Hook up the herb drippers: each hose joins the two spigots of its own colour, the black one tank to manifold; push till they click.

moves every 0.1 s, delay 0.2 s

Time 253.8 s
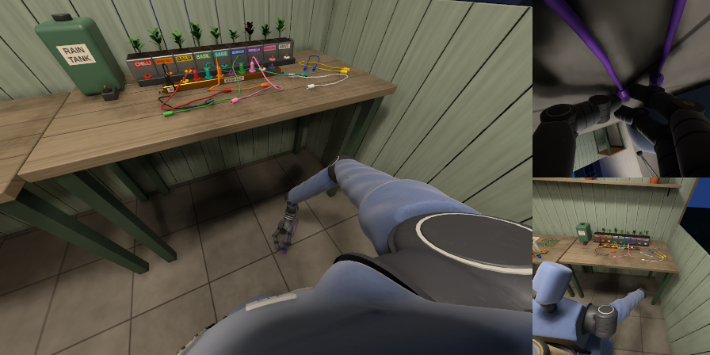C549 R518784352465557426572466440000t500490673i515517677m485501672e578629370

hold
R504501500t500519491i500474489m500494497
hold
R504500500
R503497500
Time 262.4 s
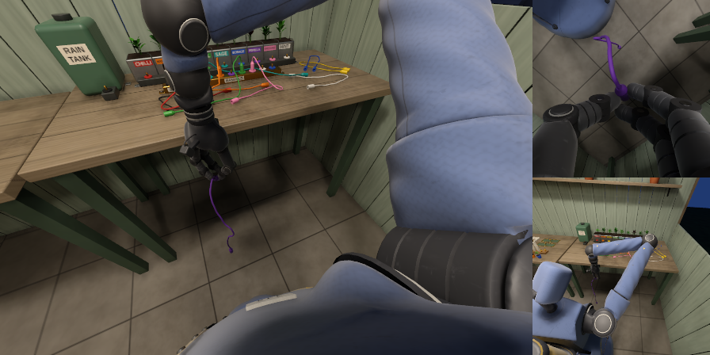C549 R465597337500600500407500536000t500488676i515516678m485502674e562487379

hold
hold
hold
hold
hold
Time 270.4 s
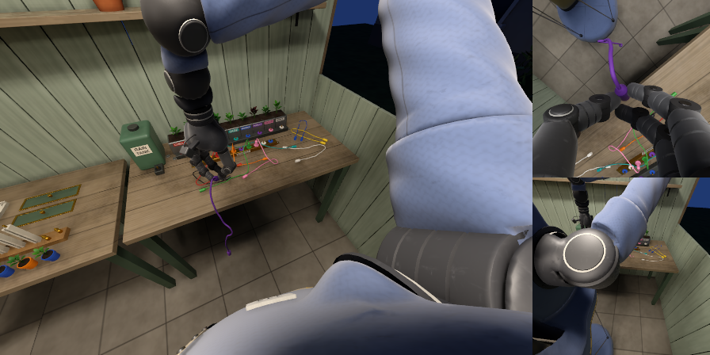C549 R465597337500600500407500536000t500488676i515516679m485502674e562485378

R500477498e503481501
R499478499e502481501
R499478499e502481501
R499477498e503481501
R500476498e503481501
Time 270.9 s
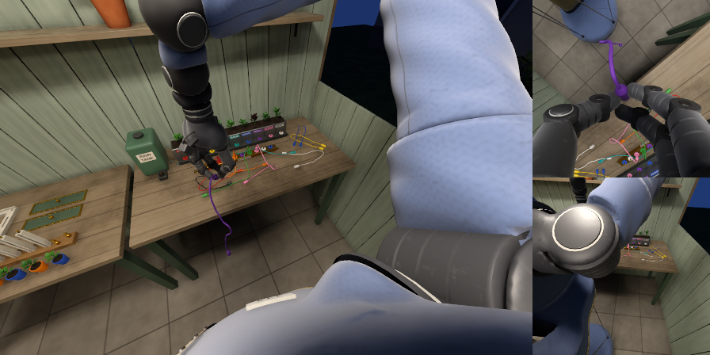C549 R465596337500600500407500536000t500488676i515516679m485502674e562485378

R500476498e503480501
R499478498e502480501
R499478498e502481501
R499477498e503481501
R499477498e503481501
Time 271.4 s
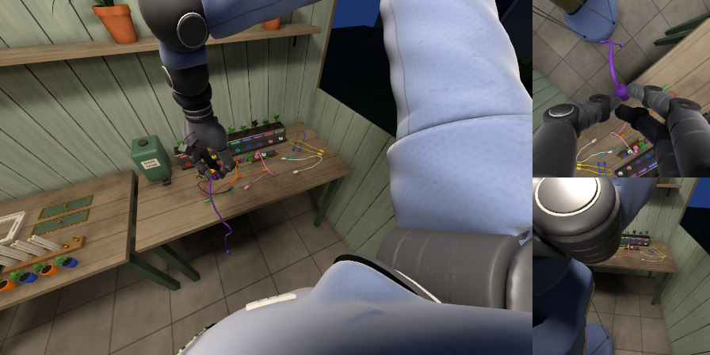C549 R465596337500600500407500536000t500488676i515516679m485502674e562485378

R500481498e502483502
R500487498e501488503
R499493499
hold
hold
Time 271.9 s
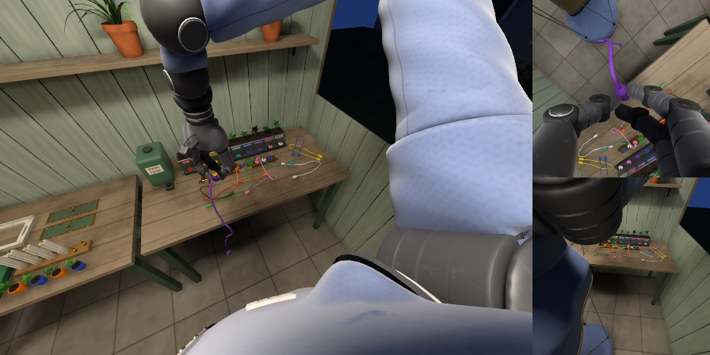C549 R465598337500600500407500536000t500488676i515516679m485502674e561487378

hold
hold
hold
B501501500
B505505500
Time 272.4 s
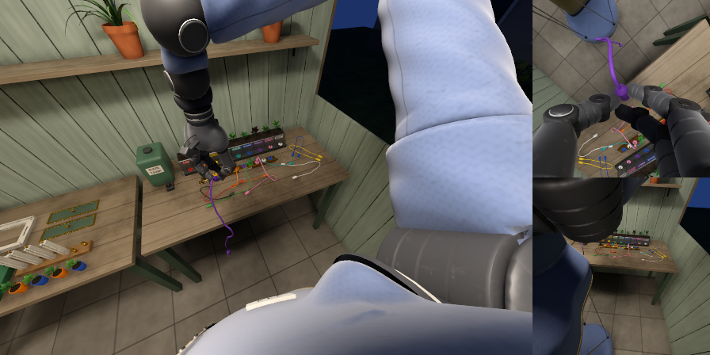C549 R465597337500600500407500536000t500488676i515516679m485502674e561487378

B513512500
B521519500
B527525500
B533530500
B538535500
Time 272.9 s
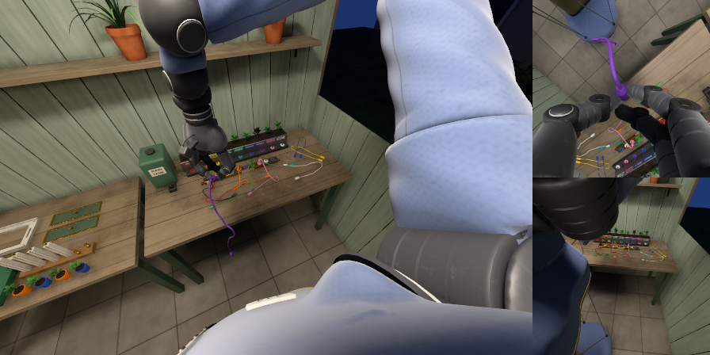C549 R463597337499600500407499536000t500488676i515516679m485502674e556487380

B542539500
R501498497 B544541500
B546543500
B546543500
B545542500
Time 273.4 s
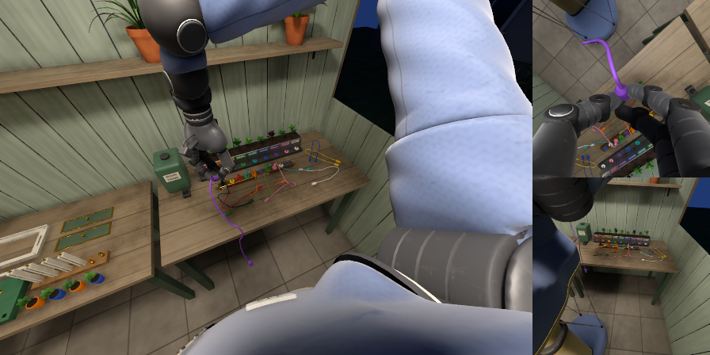C549 R464597337500600500407500536000t500488676i515516679m485502674e558487380

B542539500
B539536500
B535532500
B529526500
B521520501
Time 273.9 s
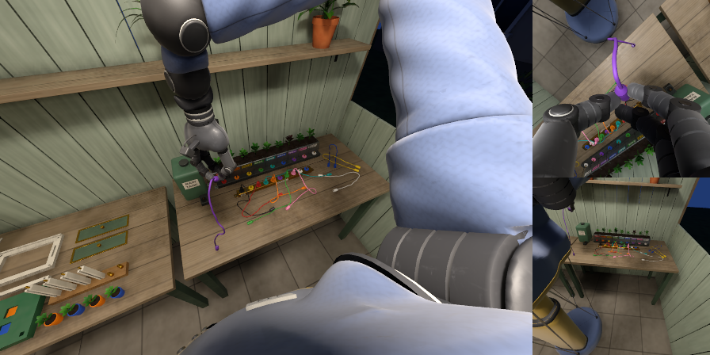C549 R465597336500600500407500536000t500488676i515516679m485502674e561487379

B514514500
B507506500
hold
hold
hold
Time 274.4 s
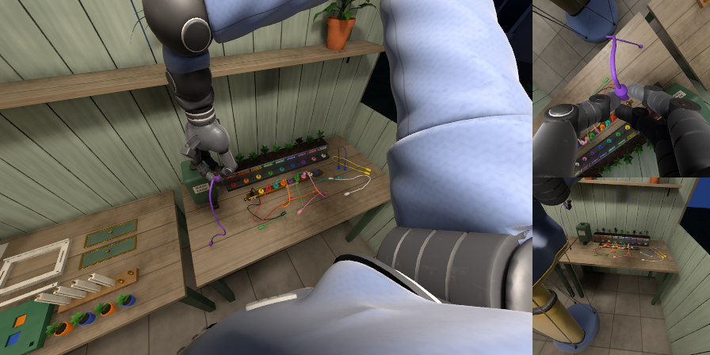C549 R466597336500600500407500536000t500488676i515516679m485502674e564487377

hold
hold
hold
hold
hold
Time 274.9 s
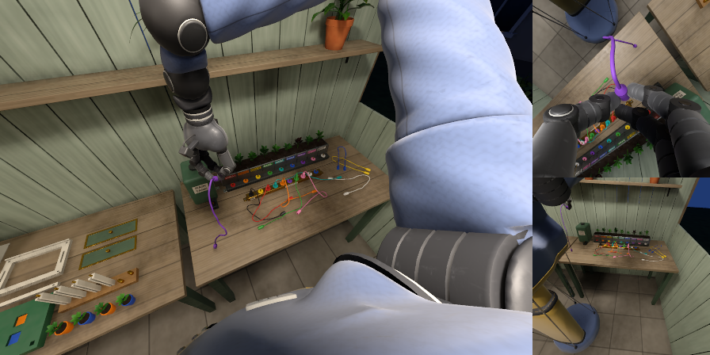C549 R464597337500600500407500536000t500488676i515516679m485502674e561487378

hold
R499499498
hold
hold
hold
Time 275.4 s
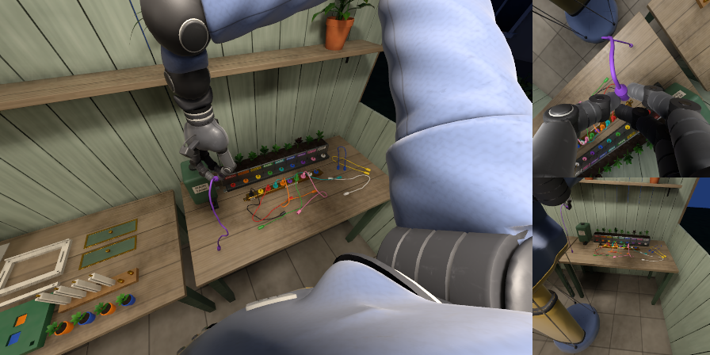C549 R464597337500600500407500536000t500488676i515516679m485502674e561487378

hold
hold
hold
hold
hold
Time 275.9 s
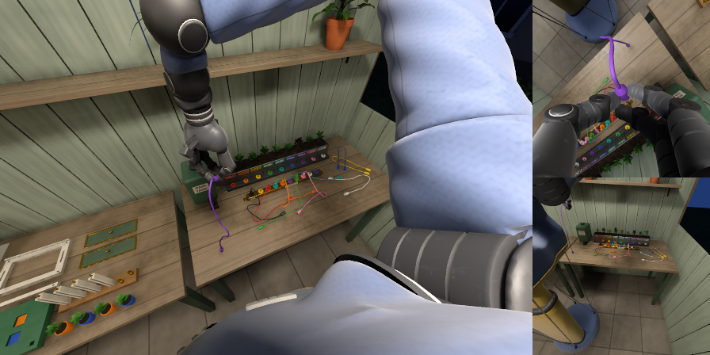C549 R464597337500600500407500536000t500488676i515516679m485502674e561487378

hold
hold
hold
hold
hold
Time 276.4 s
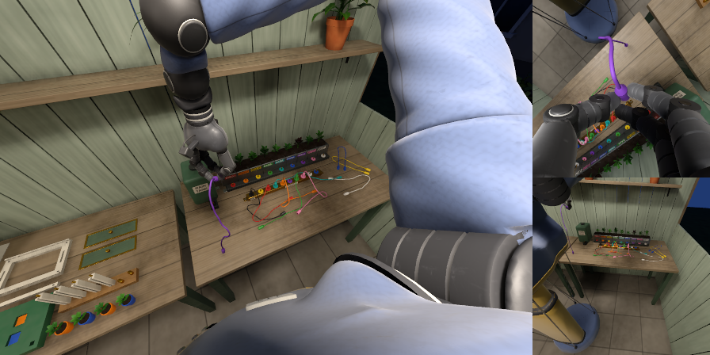C549 R464597337500600500407500536000t500488676i515516679m485502674e561487378

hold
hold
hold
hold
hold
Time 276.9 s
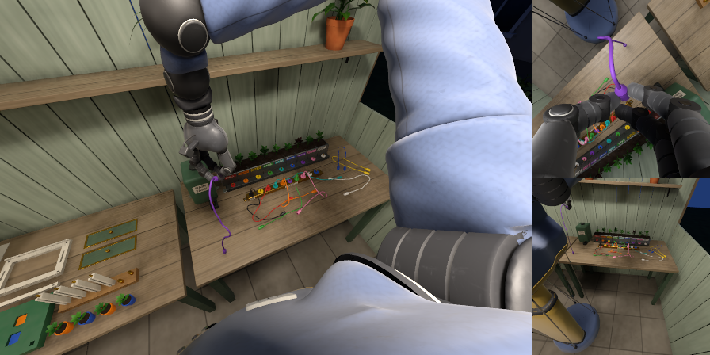C549 R464597337500600500407500536000t500488676i515516679m485502674e561487378

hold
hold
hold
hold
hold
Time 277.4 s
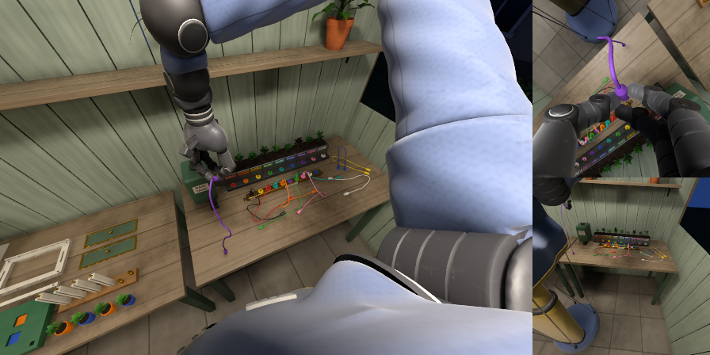C549 R464597337500600500407500536000t500488676i515516679m485502674e561487378

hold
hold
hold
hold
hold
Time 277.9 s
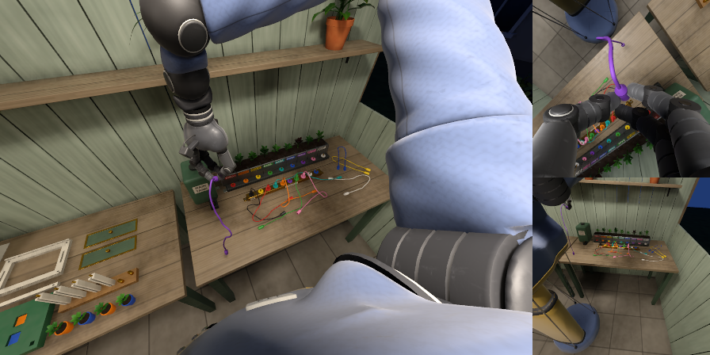C549 R464597337500600500407500536000t500488676i515516679m485502674e561487378

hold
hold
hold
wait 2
R505505499e507496497
R511512499e512492495
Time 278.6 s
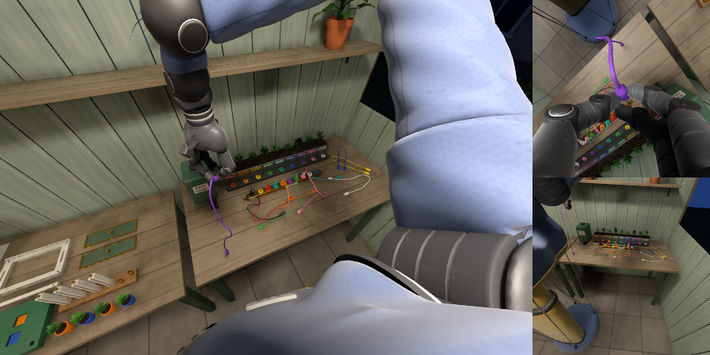C549 R464597337500600500407500536000t500488676i515516679m485502674e561487378

R520521499500501500500t500512495m500499500e519505501
R528531501500502500500t500515493i500479491m500497499e525521508
R537539504499504500500t500510495i500483493m500501500e533532511
R541543506498506500500t500511495i500481492m500499500e540537511
R543543508498508500500t500514493i500479491m500498499e545539508
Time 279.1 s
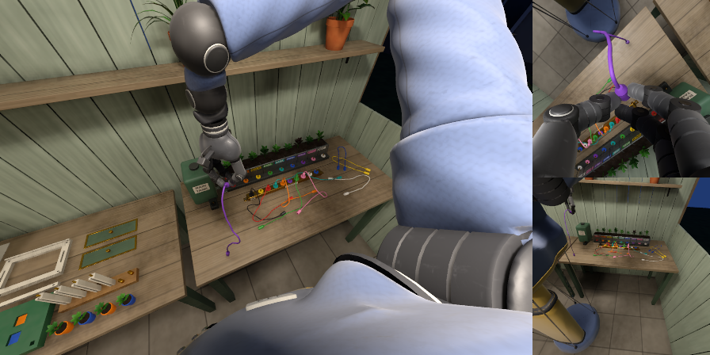C549 R475610338500600500408500538000t500488676i515516679m485501674e572492380

R544542509499509500500t500517492i500477490m500495498e549540504
R545540511499509500500t500520489i500475488m500493496e554540499
R545539513499508500500t500522488i500472487m500492496
R545539516499508500500t500525486i500470485m500490494
R544538517499509500500t500524487m500491495e557537485
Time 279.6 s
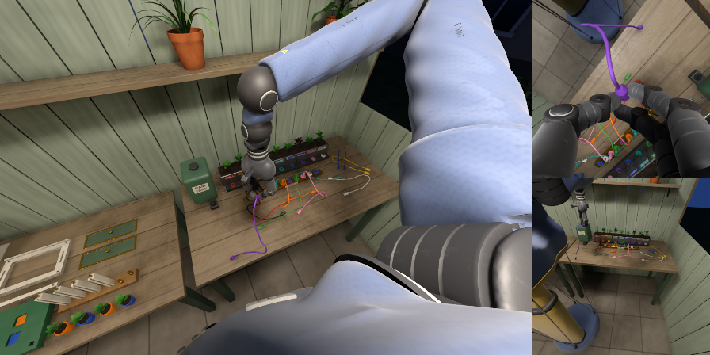C549 R499634344499600496415501552000t500489675i515516679m485500673e598514381

R539534518499508500500
R532529517499507500500e545534483
R530529520500507499500e543534483
R532532526500508500500e542531479
R533535533499508500500e538526479
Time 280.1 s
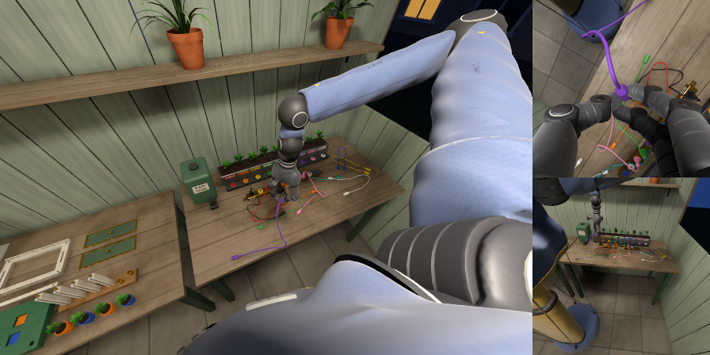C549 R520653355497600493424503564000t500489675i515516679m485499672e624533373

R532535537499508500500e529522482
R529535541499509500500e524520485
R524532544500509501500e516517489
R519528545498508502500e509513494
R514523545494507504500e502510499
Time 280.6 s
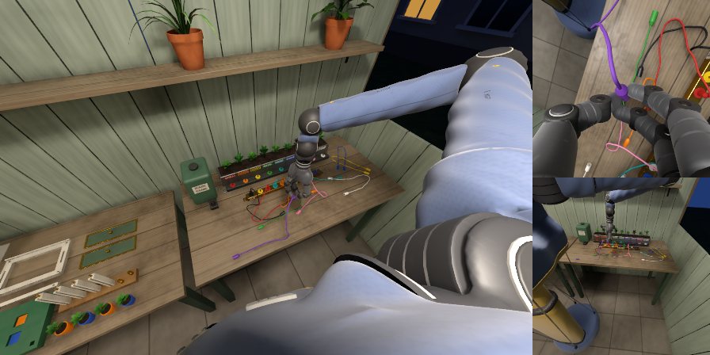C549 R537673376495599490435505576000t500489675i515516679m485499672e637544365

R509519544491506506500e498511503
R504514544489505508500e491511508
R501511543487503510500e483510514
R498508544486502511500t500520490i500472487m500494498e473510520
R495507544486501510500t500515493i500476489m500498499
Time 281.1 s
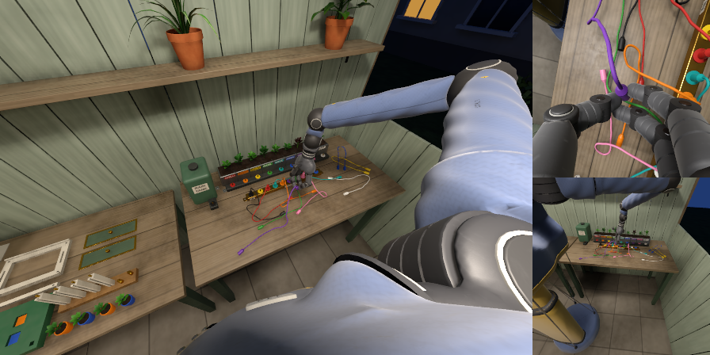C549 R543685401483595474443512581000t500489675i515516679m485499672e633549369

R493508542486500510500t500510496i500480491m500502501
R493510539487500509500t500509496i500481492m500503501
R495514535489501508500m500502501
R496517529491501507500t500514493i500478490m500498499
R497521521495500504500t500517492i500476489m500495498
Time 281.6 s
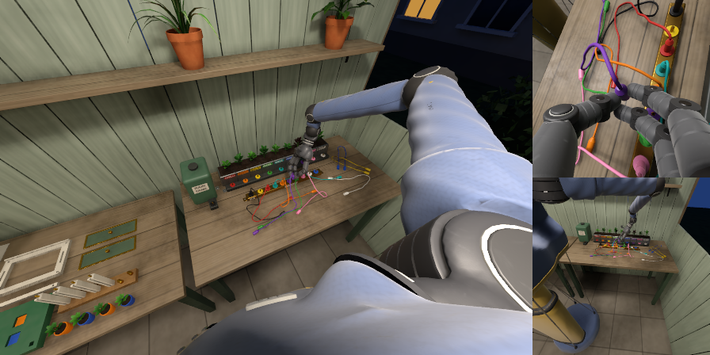C549 R540691424466579449440524577000t500488676i515516679m485501673e607559382

R498524513t500520490i500474487m500493496
R500520505500500500500t500522488i500471486m500492495
R501514500t500527485i500473488m500490495
R501506499t500522488i500476490m500494497
R501501499t500521489i500477491m500495498
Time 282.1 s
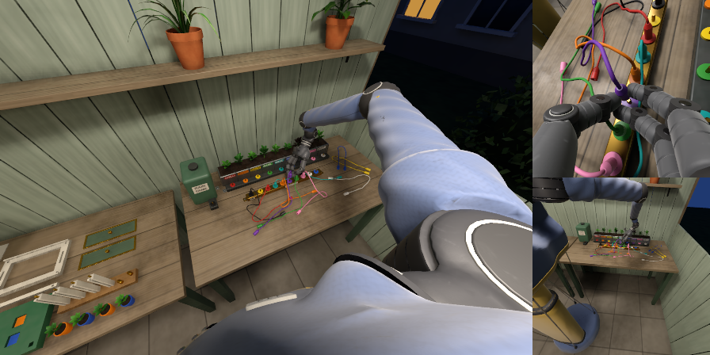C549 R539703433462573443439526575000t500489675i515516679m485499672e590570387

Rt500523487i500474489m500493497
R500499498501500500500t500526485i500472487m500491495
hold
hold
hold
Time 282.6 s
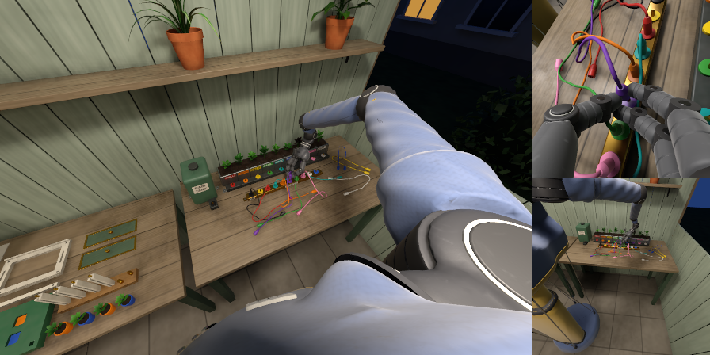C549 R540704433462574444439525575000t500490675i515517679m485499672e591571387

R499501499501498502500t500531481i500467484m500487493
R499503499502496503500t500532480i500466483m500486492
R499505498501497502500
R499505498
R500505499
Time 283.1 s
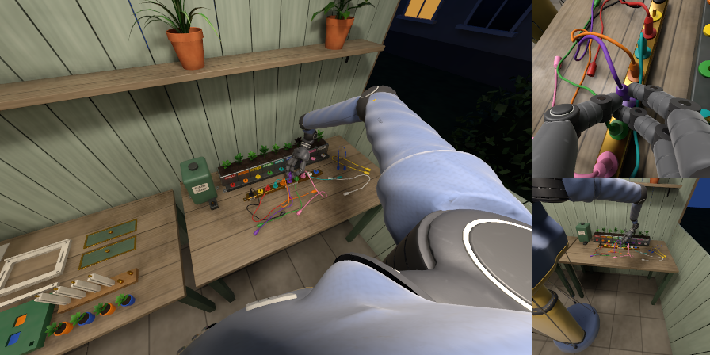C549 R539705433462574444436523574000t500490675i515517679m485498672e590571388

R500505498
R500506497
R500507498
R500508498
R500510497
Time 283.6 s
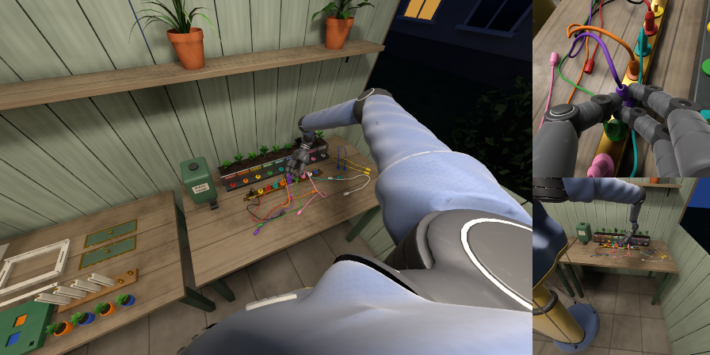C549 R539708433462574444436523574000t500490675i515517679m485498672e588574388

R500513497
R500514497
R500514497500499500500
hold
hold
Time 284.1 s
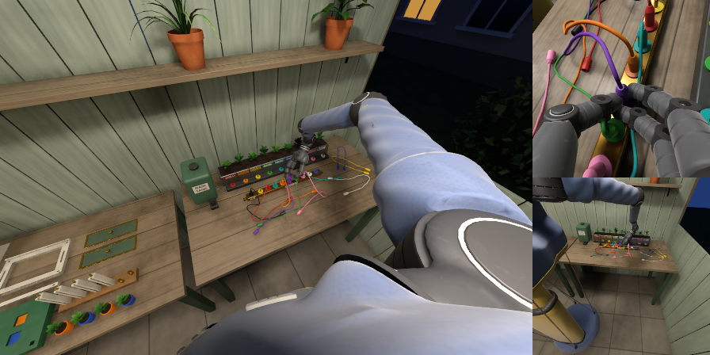C549 R539711434461573444436522574000t500491674i515516679m485498672e586577390

hold
R500505497i500467484
R501501498t500522487i500476489m500496497
R501499499t500502497i500493496m500512503
R501498498t500487502i500506499m500524506
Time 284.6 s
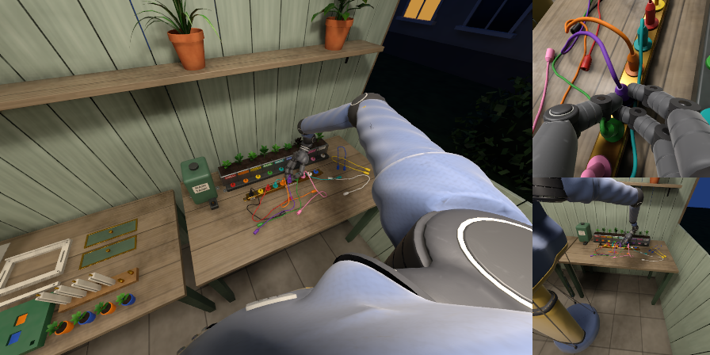C549 R539711434462573444436522573000t500490674i515516679m485498672e586576389

R501498498t500485502i500508499m500524506
Rt500485503i500508500m500523507
R500499497t500490501m500522506
R500499498t500494501i500501500m500522506
R502495502m500523506
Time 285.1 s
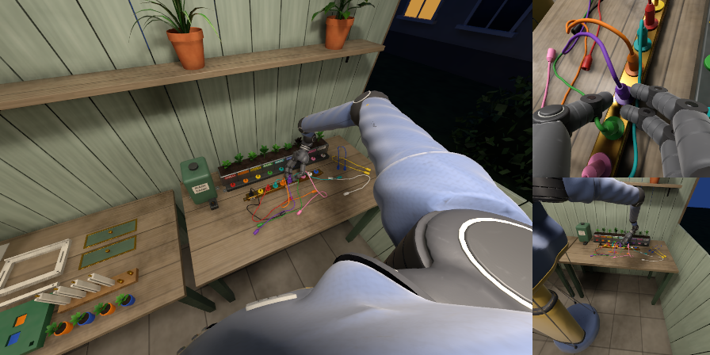C549 R540710434462574444436522573021t500474677i515523678m485511674e587575388

R505488506t500499500i500499500m500523506
R508475511t500501500m500519505
R511463513t500503500
R510455508501500498500t500505499m500502500
R508453502501501495500t500506499m500493499
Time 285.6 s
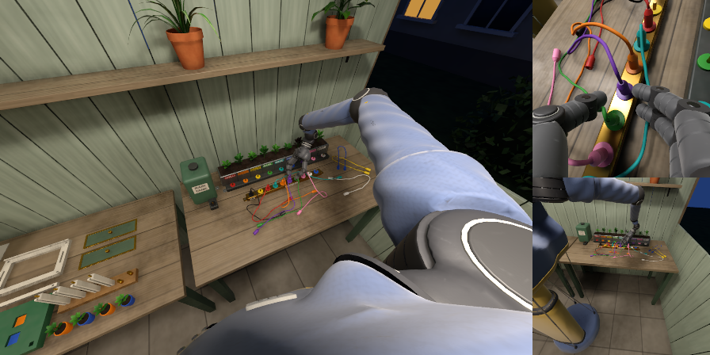C549 R542703437462573444436522573039t500468678i515523678m485536681e586569389

R508457496503501490500m500488497e512465498
R512464494506502485500m500488498e519463494
R523472494509503479500m500492498e522466492
R535481496511505474500e520470492
R545491497515506471500
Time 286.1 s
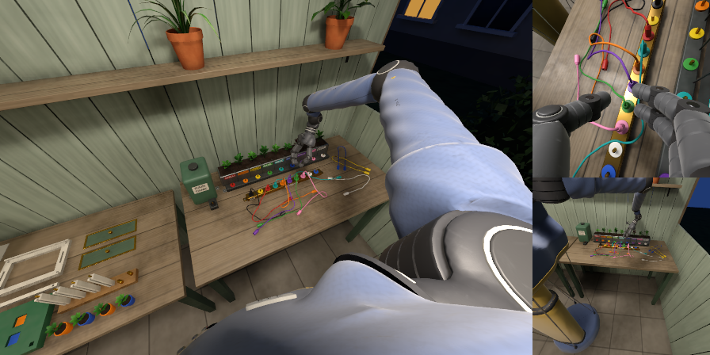C549 R549682439475584452443527577028t500475677i515523678m485526679e601548385

R552497499519507469500m500499500
R556503497521508468500e516487491
R558505498524509468500e508491495
R557508499527508469500e503497498
R554512499529507471500e496507503
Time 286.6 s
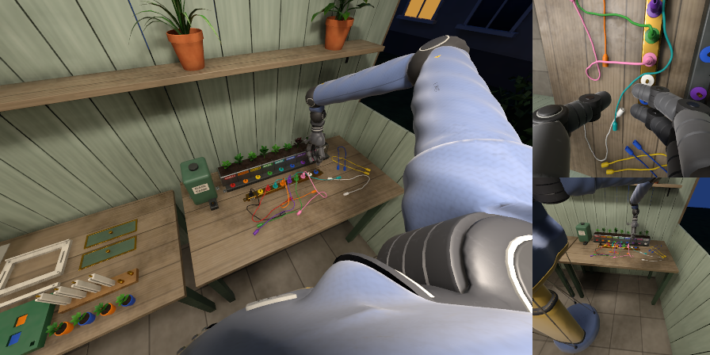C549 R578680439521596484471522593026t500475677i515523678m485524678e614536379

R550519498528506474500e495523505
R543525498527505478500e491536508
R536529498524503482500e488544510
R529531498519501486500
R523532497513500491500e501550499
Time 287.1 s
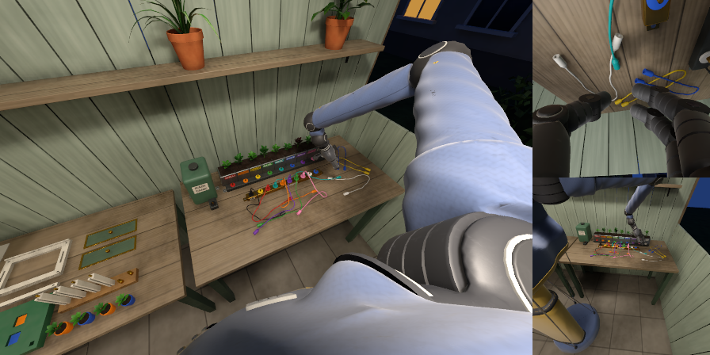C549 R606690441562575523486482597026t500475677i515523678m485524678e613548381

R518530497507500495500e513553491
R515525497e513541490
R509517498e506525494
R505510498e504515496
R501503498
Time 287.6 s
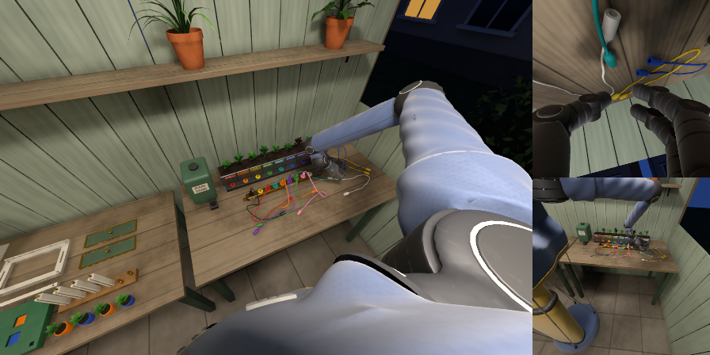C549 R617705441571563533484468593026t500475677i515523678m485524678e616568378

hold
hold
hold
hold
hold
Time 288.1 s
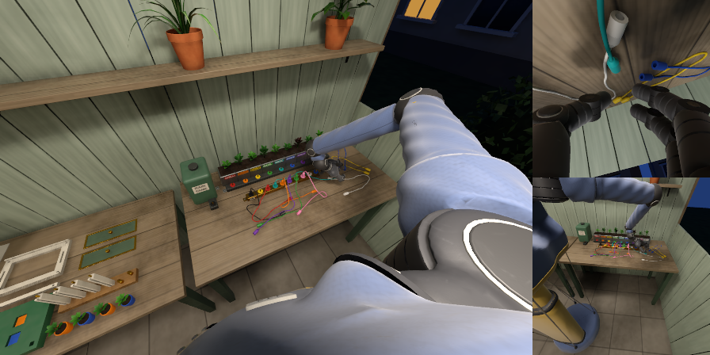C549 R618707441570563534484468593026t500475677i515523678m485524678e617569377

hold
R498498499
hold
R499498498
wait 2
R499500499
R498504499500498500500
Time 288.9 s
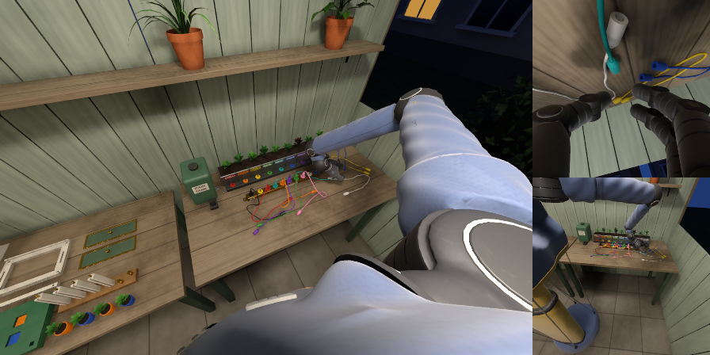C549 R618707441570563534484468593026t500475677i515523678m485524678e617569377

R497509498500496500500e504512496
R498512497500495499500e508518493
R499513498500494499500e508516493
R499512498501495500500e507512494
R499510498e505512495
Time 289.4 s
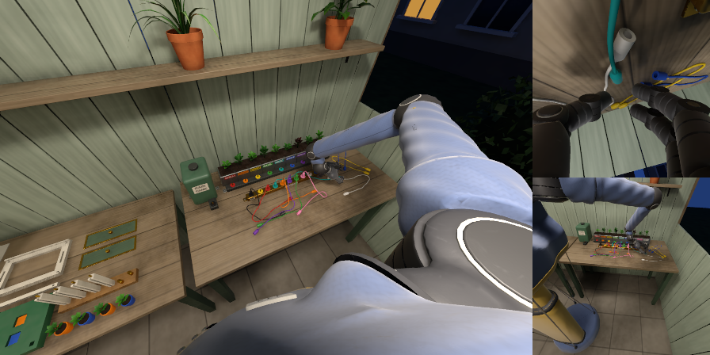C549 R617713442568562538477469592026t500475677i515523678m485524678e619574375

R498510498e503513496
R499507498500499500500t500505498i500497499m500497499
R499504499t500502500i500498500m500498500
Rt500505499i500496499m500496499
Rt500509497i500492498m500492498
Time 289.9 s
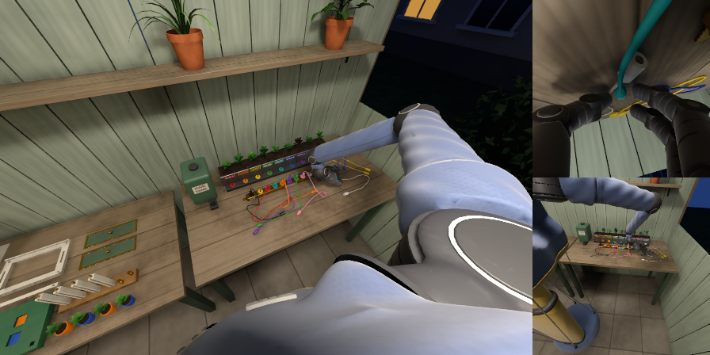C549 R617718442568562540474468591021t500479675i515522677m485522678e620579374

Rt500517493i500487495m500486495
Rt500524488i500481492m500480492
R500498498t500522489i500480492m500482493
Rt500520490
Rt500515494i500482494m500498500
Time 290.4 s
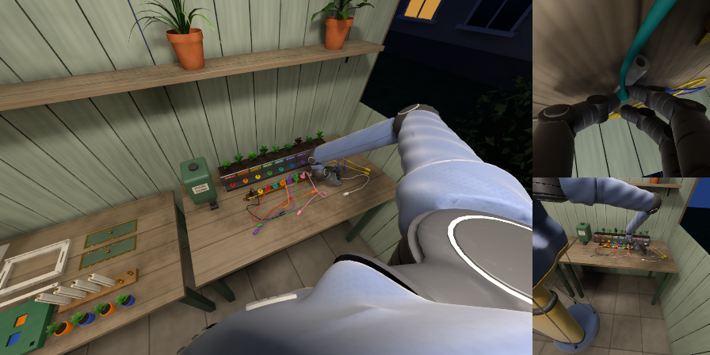C549 R616719442567562541474468591000t500489672i515518676m485503671e620579374

Rt500510496i500485495m500503502
Rt500505499i500489497m500506503
Ri500488497
Rm500503502
R499498498
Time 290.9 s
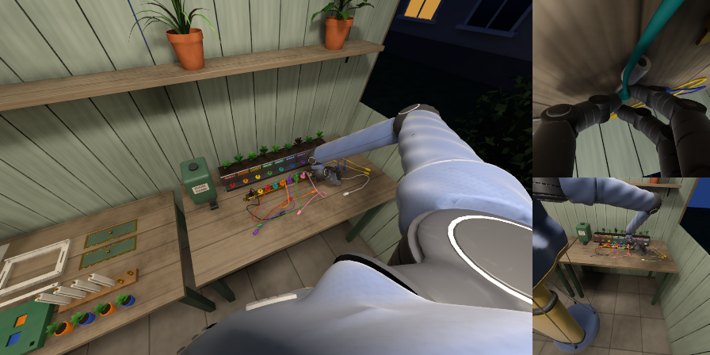C549 R616719442567562541474468591002t500489674i515519677m485506673e620579374

hold
R498499498
Rt500508497i500487496m500499500
R498498498t500509496i500486495m500497499
R498498498t500512494i500484494m500495498
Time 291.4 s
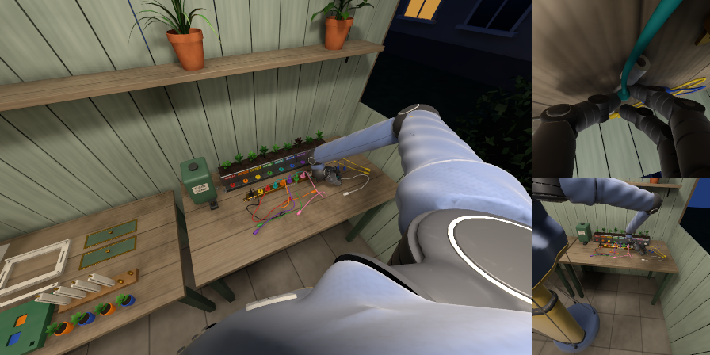C549 R616719442567562541475468591002t500488674i515519678m485508675e620579374

R498499498t500512495i500484495
R498497498t500508497i500487496m500501500
R499495498t500511496i500484495m500499500
R500492499
R499488499t500509497i500486496m500500501
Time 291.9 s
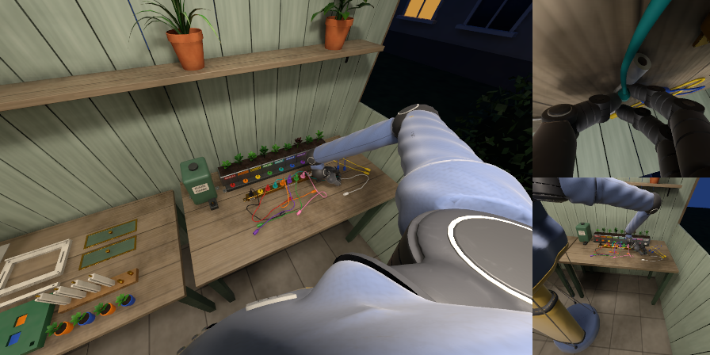C549 R616718441567562541475468591000t500489674i515519678m485505673e620579374

R499487498t500508496
R499489498i500486495
R499492499t500510496i500485495m500499500
hold
hold
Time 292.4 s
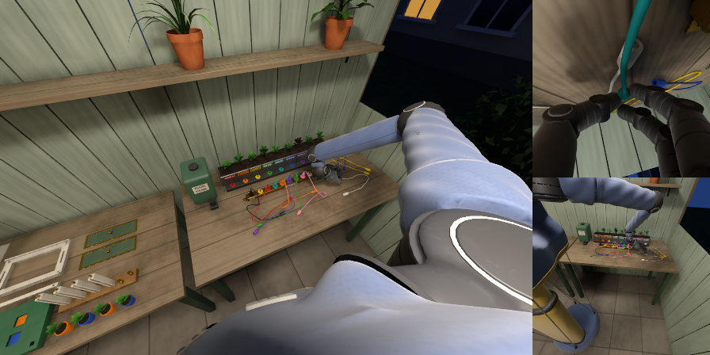C549 R615714441567562541474468591000t500489675i515519679m485505674e622577373

hold
hold
R503491498
R507482498
R511471498e518484492
R511462498e519480491
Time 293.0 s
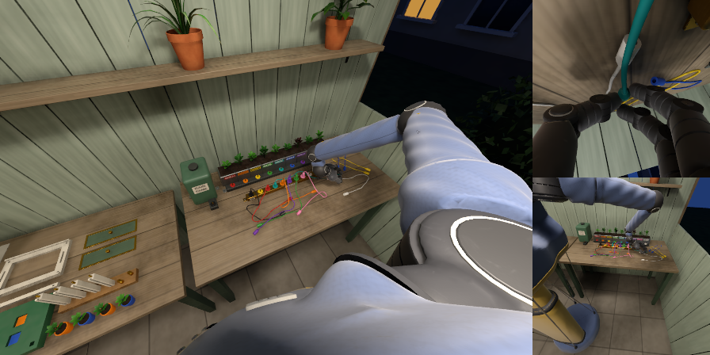C549 R617711441567562541474468591000t500489675i515519679m485504674e625575372

R502456500t500512495i500483494m500498499e514479494
R490456504499499500500t500514493i500480493m500495498
R479460506494494498500t500517491i500478491m500493497
R472466507488488495500t500520489i500475490m500492496
R470473507482480492500t500522488i500473489m500491495
